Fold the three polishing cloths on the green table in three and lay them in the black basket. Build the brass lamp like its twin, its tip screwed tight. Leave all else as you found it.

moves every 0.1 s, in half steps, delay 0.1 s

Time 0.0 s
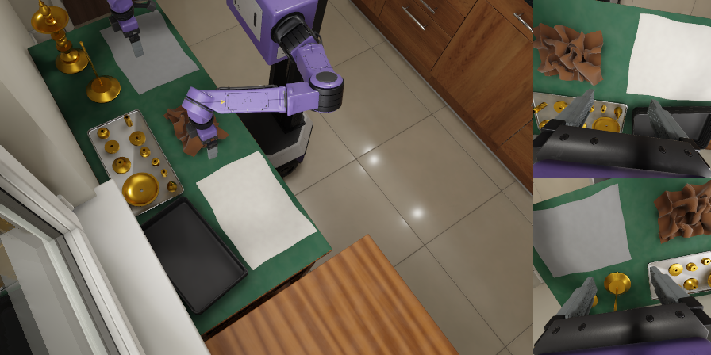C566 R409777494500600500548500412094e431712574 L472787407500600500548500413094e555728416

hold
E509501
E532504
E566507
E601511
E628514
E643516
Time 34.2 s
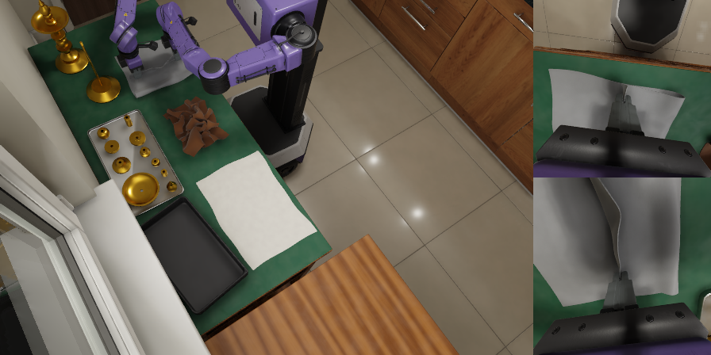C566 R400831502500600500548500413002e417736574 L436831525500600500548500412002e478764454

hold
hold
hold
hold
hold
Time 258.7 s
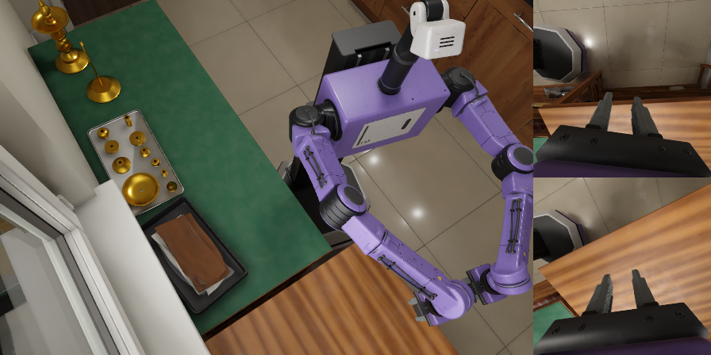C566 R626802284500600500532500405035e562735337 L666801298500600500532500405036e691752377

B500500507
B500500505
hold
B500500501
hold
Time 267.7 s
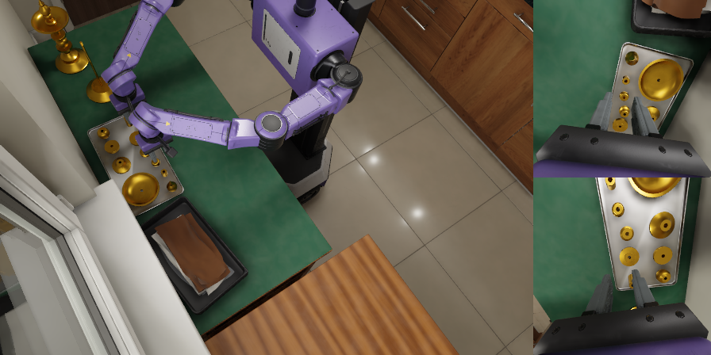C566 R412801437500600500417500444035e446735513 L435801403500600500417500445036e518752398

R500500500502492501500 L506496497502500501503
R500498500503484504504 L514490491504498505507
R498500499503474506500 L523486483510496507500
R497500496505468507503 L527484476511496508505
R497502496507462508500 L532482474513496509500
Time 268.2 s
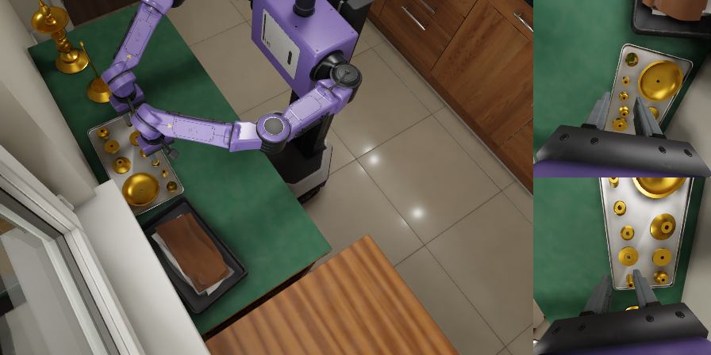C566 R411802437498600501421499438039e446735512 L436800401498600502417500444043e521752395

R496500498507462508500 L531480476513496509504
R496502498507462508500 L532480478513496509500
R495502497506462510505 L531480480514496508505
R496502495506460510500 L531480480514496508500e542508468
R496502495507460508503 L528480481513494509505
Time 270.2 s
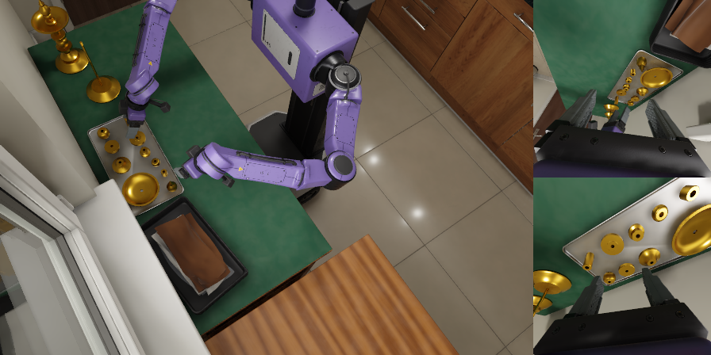C566 R406805430462592488526498403068e446731515 L462781388459582539430499428087e566757371

R493506483496462512503 L520478497513492514500
R492508482494462511500 L520480497511494513500
R492508480493462510500 L517480498510494512500
R491512479491462509500 L517482498510494512500
R490512476491462509500 L516482500510494510500
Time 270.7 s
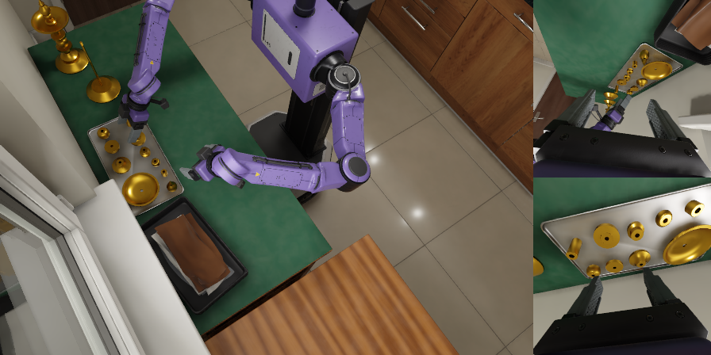C566 R404806426459587474553499415071e444733518 L466777387449574544435499424090e575758371

R488514476491462509500 L516482500510494510500
R489512474490462510503 L514482499508494511503
R489514474490462510500 L514484499508494511500
R489514474490462510500 L513482500510494512500
R487516473491462509500 L513484500510494512500
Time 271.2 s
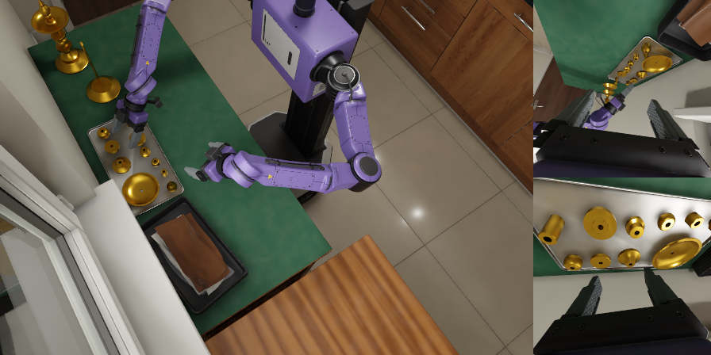C566 R402809420463582457575499434074e441738522 L470773387441566546438499421093e583758371

R488516471489464508500 L511484501510494512500
R490512476492470507500 L508488502507494508500
R493510483493478505500 L505490503506496506500
R496504491496486503500
hold
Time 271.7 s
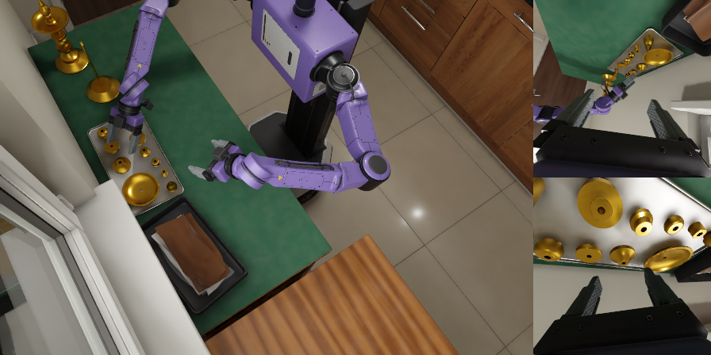C566 R400812415471577443589500455074e439745523 L472770387434559547442500418093e589758372

R498500499
hold
hold
R498506492500502500500
R496512482500504500500
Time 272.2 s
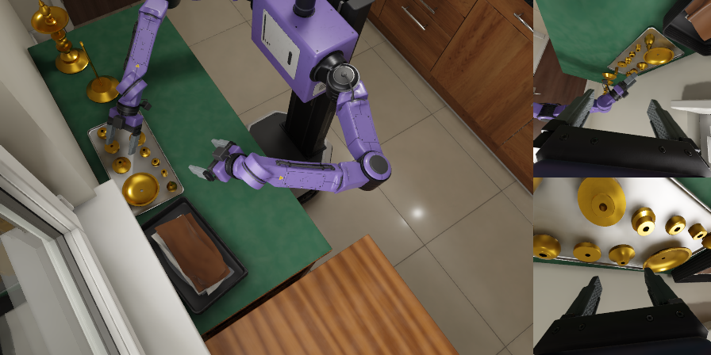C566 R399813414473577442590500457074e439747523 L472770387433558547442500418093e589758372

R494522469500506500500
R489528465500510500496
R488530467499510502500
R490530472499510502500
R492528482499508502500
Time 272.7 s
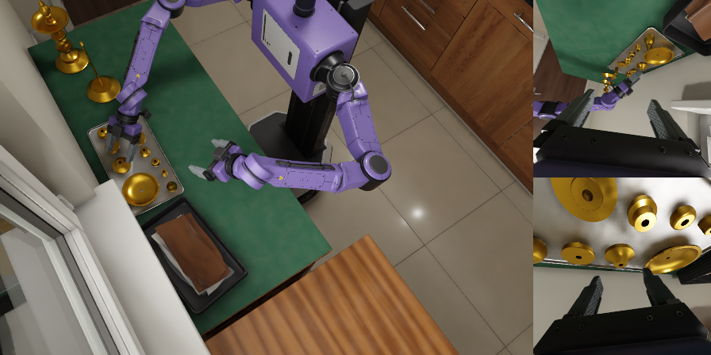C566 R398818408470577443588500453070e441751515 L472770387434558547442500418093e589758372

R495530488500506500500
R495528493
R497528496
R496520498
R498516499
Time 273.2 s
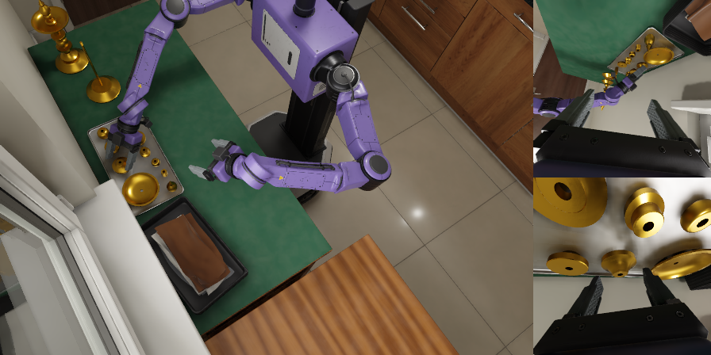C566 R396824405468577445586500449070e444756510 L472770387434558547442500418093e589758372

hold
hold
hold
hold
R502502501
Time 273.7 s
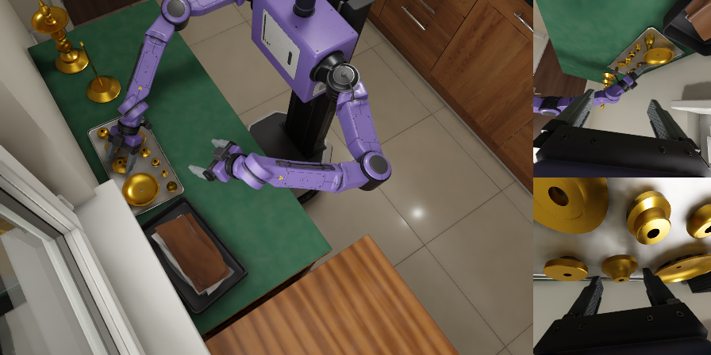C566 R396826405468577445586500449070e444757509 L472770387434558547442500418093e589758372

R502504501
R500508500
R500510500
R500510500
R502510501
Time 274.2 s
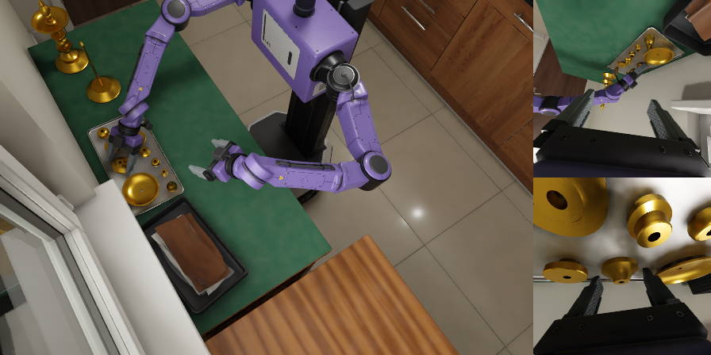C566 R396827405467577445586500449070e444758509 L472770387434558547442500418093e589758372

R501510503
hold
R499504502
hold
hold
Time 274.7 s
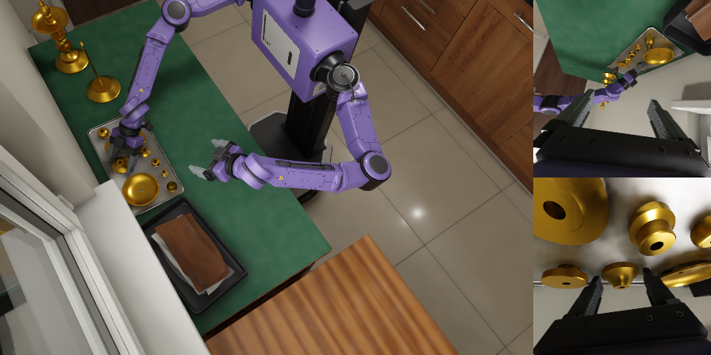C566 R396829405467577445586500450070e445759509 L472770387434558547442500418093e589758372

hold
R500500500500500500479
hold
hold
hold
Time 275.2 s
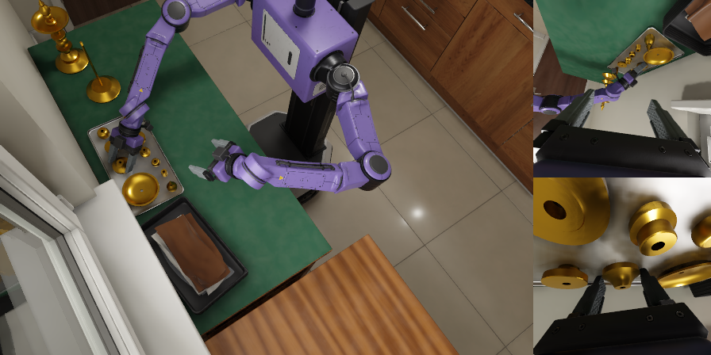C566 R396829405467577445586500450061e445759509 L472770387434558547442500418093e589758372

hold
hold
R500488500
R502474501
R502454501
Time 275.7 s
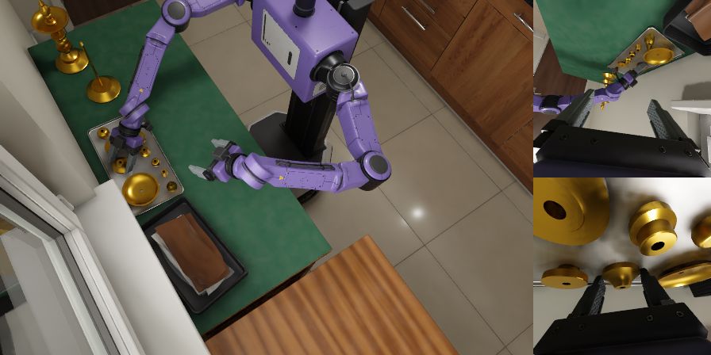C566 R396829405468577445586500450062e445759509 L472770387434558547442500418093e589758372

R503440504
R502426508499502502500 L504498502
R502424513500506500500
R499418524498512499500
R496416537498516499500
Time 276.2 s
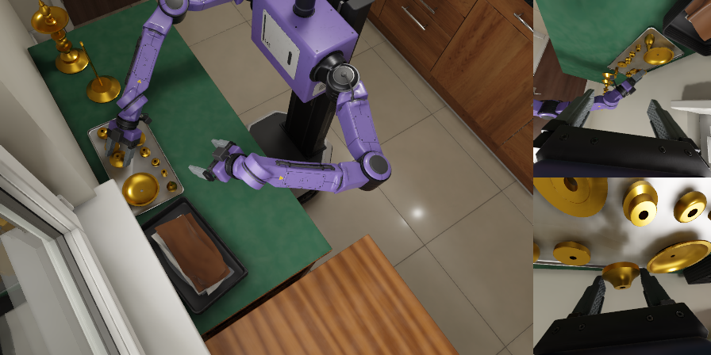C566 R396817406467577445586500448062e443751512 L472770387434558547442500418093e590758372

R493410555500518500500
R491408568500518500500
R488408578500518500500
R485410583500518500500
R484416586500518500500
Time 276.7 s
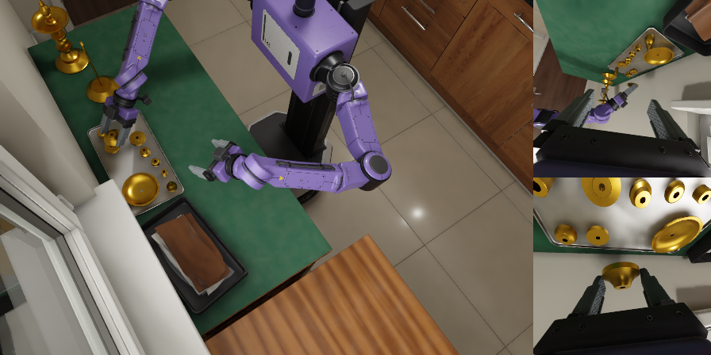C566 R395798418460576449578500438062e441736524 L472770387434558547442500418093e590758372

R481420587500518500500
R477428585500520500500
R474434583500522500500
R471442584500524500500
R468444585500526500500
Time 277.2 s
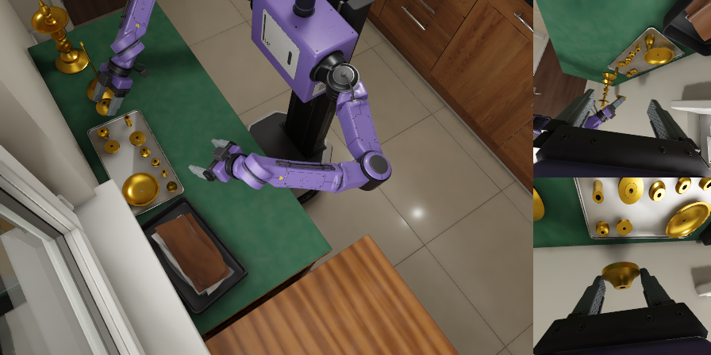C566 R391782436453576456569500427062e441725540 L472770387434558547442500418093e590758372

R466446589500526500500
R463448591500526500500
R462452593500526500500
R458456596500526500500
R456460599500526500500
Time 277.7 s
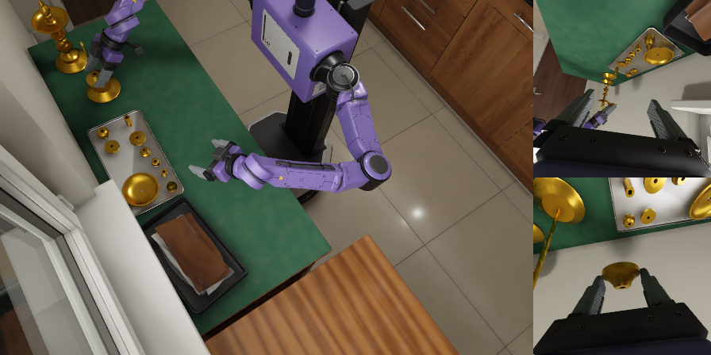C566 R383771456446576465554500416062e444720552 L472770387434558547442500418093e590758372

R456464599500526500500
R461470586502522501500
R471478564502516501500
R483488536
R492492516500504500500
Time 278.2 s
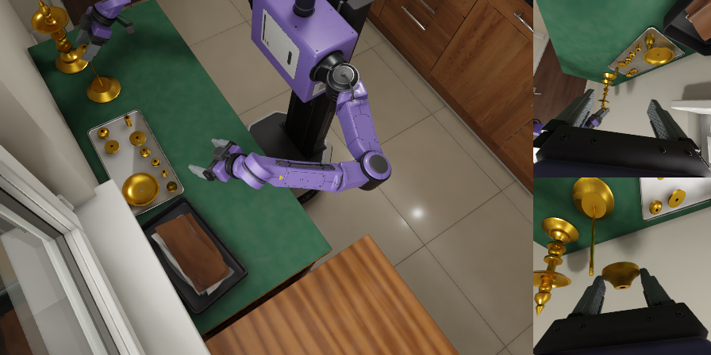C566 R375764475441577475539500408062e447718563 L472770387434558547442500418093e590758372

R498496504
hold
hold
hold
hold
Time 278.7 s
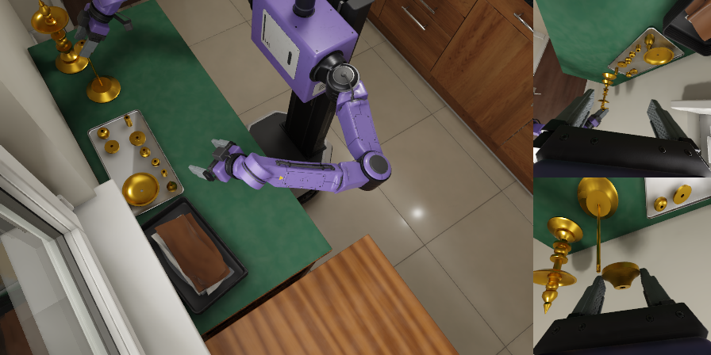C566 R373764477441577476537500407062e447718563 L472770387434558547442500418093e590758372

R502496501
hold
hold
R497496510499502502500
R490498519
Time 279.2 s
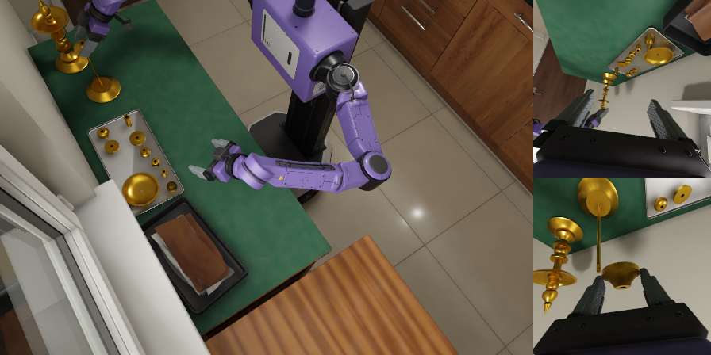C566 R374764477441577476537500407062e447718563 L472770387434558547442500418093e590758372

R481500535499504502500
R475502543500504500500
R476502541500506500500
R481500531
R492498516
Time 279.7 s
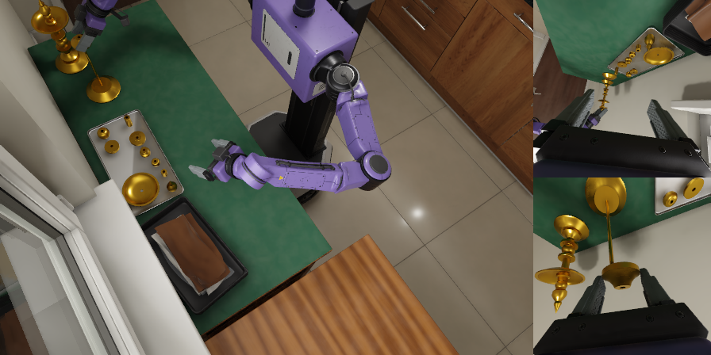C566 R369764484440577478534500406062e447720567 L472770387434558547442500418093e590758372

hold
hold
hold
R502498501
R501498503
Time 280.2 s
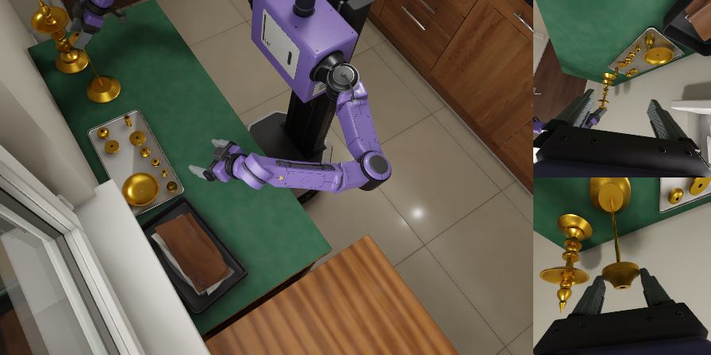C566 R368765486439577478533500406062e447720568 L472770387434558547442500418093e590758372

R500500504
R500502504
R499502502
R500504500
R501504498
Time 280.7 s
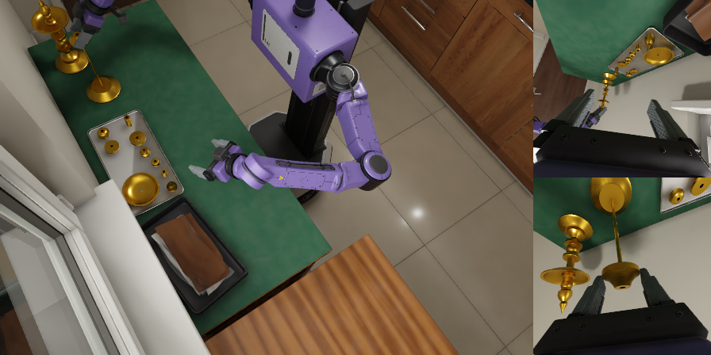C566 R368765486439577478534500406062e447721568 L472770387434558547442500418093e590758372

R503504499
R502504501
R502504501
R502506501
R502508501
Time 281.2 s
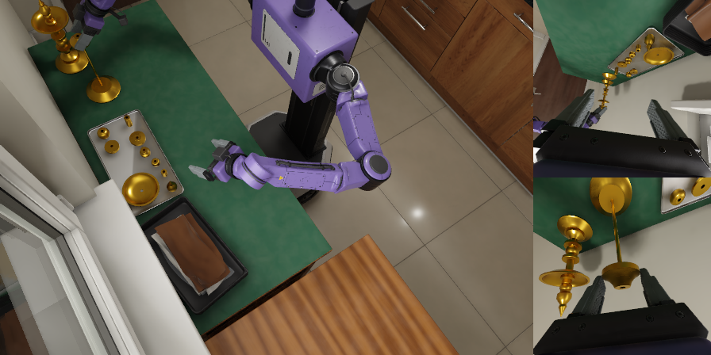C566 R368767486439576478534500406062e447721568 L472770387434558547442500418093e590758372

R502508501
R502506501
R502508501
R502508501
R502510501
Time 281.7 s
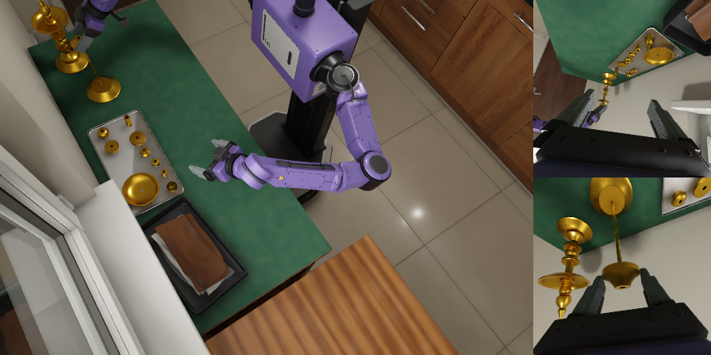C566 R368769486439577478534500406062e447722569 L472770387434558547442500418093e590758372

R502510501
R502510501
R502506501
R502502501
hold
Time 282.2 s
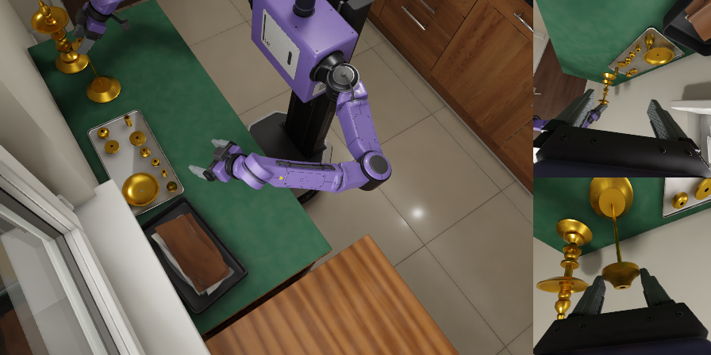C566 R368772486439577478534500406062e446723569 L472770387434558547442500418093e590758372

hold
hold
R502506501
R502516501
R500530500
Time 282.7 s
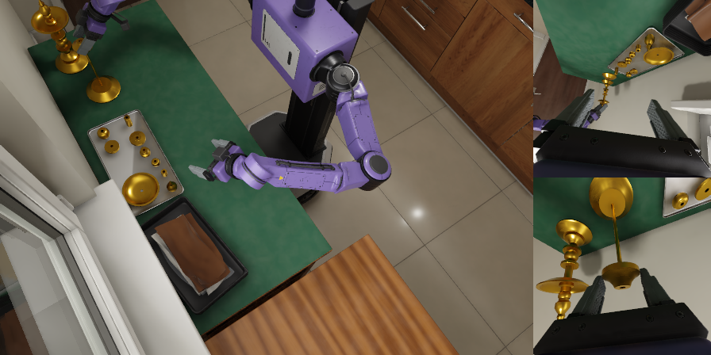C566 R368772486439577478534500406062e446723569 L472770387434558547442500418093e590758372

R500540500
R500546500
R502548501
R502546501
R502546501
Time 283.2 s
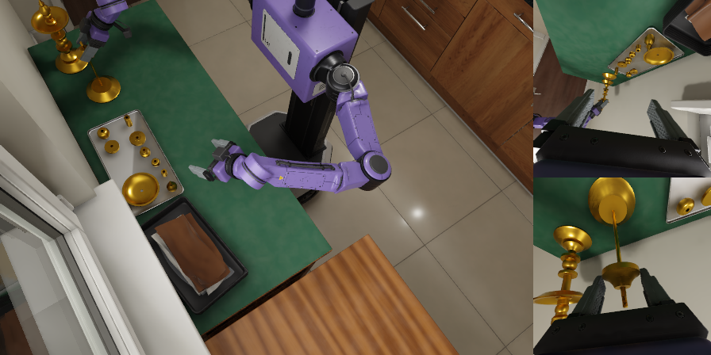C566 R368781486439577478533500406062e445725568 L472770387434558547442500418093e590758372

R502546501
R502546501
R502548501
R502546501
R502548501
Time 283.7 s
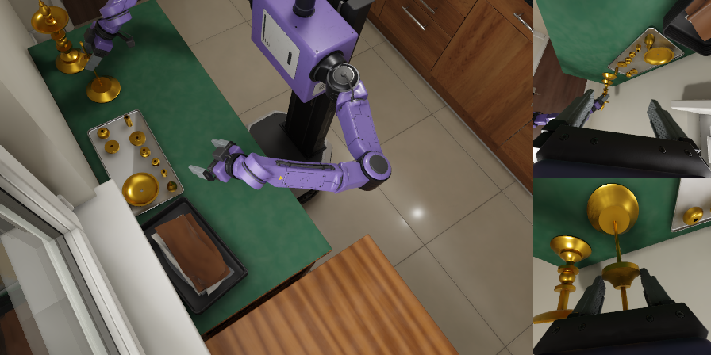C566 R368792486439576478533500406062e443728568 L472770387434558547442500418093e590758372

R501546503
R501548503
R501546503
R501546503e490522493
R499546502e490524493
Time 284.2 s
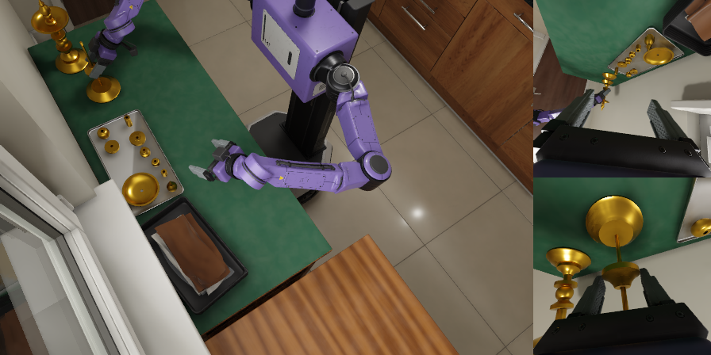C566 R368803486439577478534500406062e441732566 L472770387434558547442500418093e590758372

R499546502
R499548502
R501548503
R501546503
R501538503
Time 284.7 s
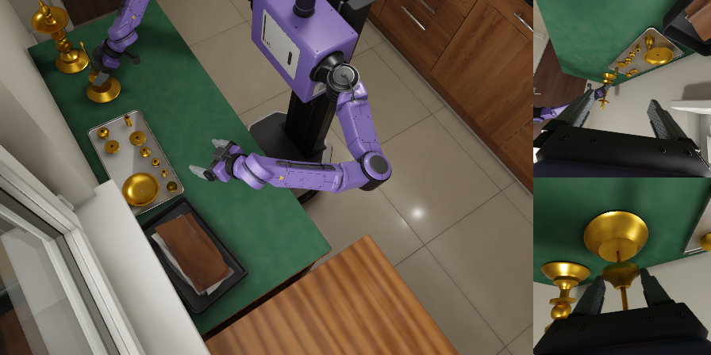C566 R368814486439576478534500406062e439737564 L472770387434558547442500418093e590758372

R501528503
R499514502
hold
hold
hold
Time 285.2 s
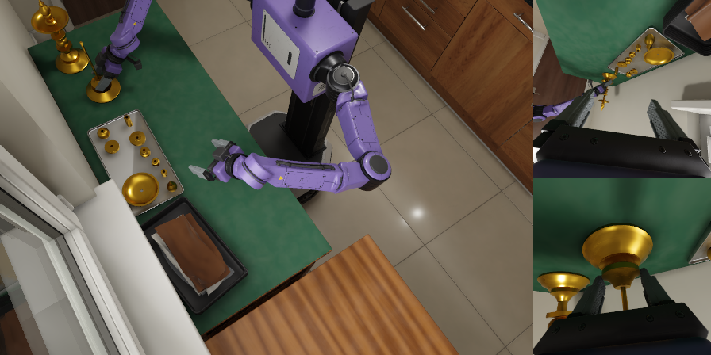C566 R368820486439576478534500406062e438739562 L472770387434558547442500418093e590758372

R501498503
R501502503
R501504503
R499506502
R499506502
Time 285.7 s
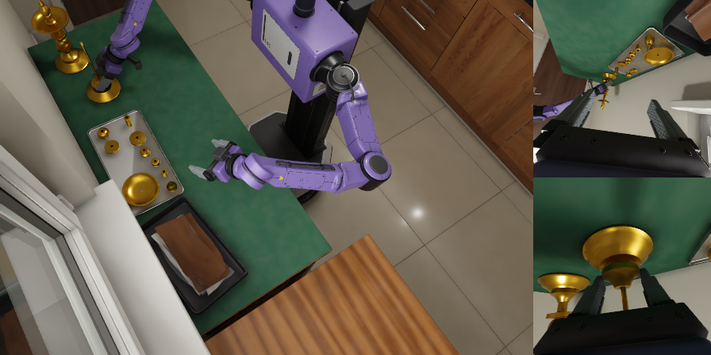C566 R368821486439577478534500406062e438739562 L472770387434558547442500418093e590758372

R502496501
R501494503
hold
hold
hold
